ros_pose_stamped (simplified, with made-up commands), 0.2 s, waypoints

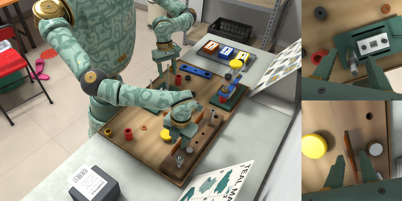R 610 -209 67, 0 0 -100, 100 0 0, 27. L 384 45 117, 23 -13 -97, -50 -87 0, 54. Base. Camera 870 -676 822, -45 54 -71, 79 61 -4
right_pose: {position: {x: 0.6096, y: -0.2092, z: 0.0666}, orientation: {x: 0.707, y: 0.707, z: 0.000, w: 0.002}}
right_gripper: {position: 0.0266}
left_pose: {position: {x: 0.3844, y: 0.0445, z: 0.1174}, orientation: {x: 0.957, y: -0.257, z: 0.128, w: 0.033}}
left_gripper: {position: 0.0535}
base: {forward: 0.0000, left: 0.0000, turn_left: 0.000}

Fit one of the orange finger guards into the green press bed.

right_pose: {position: {x: 0.6097, y: -0.2092, z: 0.0663}, orientation: {x: 0.708, y: 0.706, z: -0.001, w: 0.002}}
right_gripper: {position: 0.0023}
left_pose: {position: {x: 0.3846, y: 0.0445, z: 0.1174}, orientation: {x: 0.957, y: -0.257, z: 0.127, w: 0.033}}
base: {forward: 0.0002, left: -0.0002, turn_left: 0.000}
